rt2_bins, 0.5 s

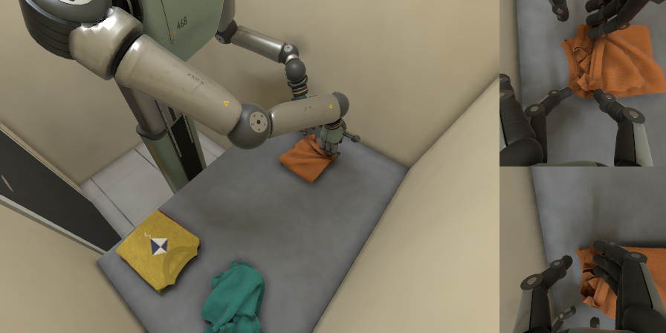R 536 197 75, 27 26 -93, -21 -92 -32, 31, tips 0 -25 145, 23 24 146, 0 24 147, -23 24 147. L 415 240 71, 47 -24 -85, -43 -90 2, 32, tips 0 26 145, 23 -102 129, 0 -24 146, -23 -103 129. Base. Camera 510 -474 785, -26 51 -82, 90 44 -2

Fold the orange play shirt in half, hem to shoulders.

0 120 113 163 120 130 128 191 128 128 128 128 128 128 128 128 128 128 128 128 125 119 161 124 114 128 189 128 128 128 128 128 128 128 128 128 128 128 128 128 128 128
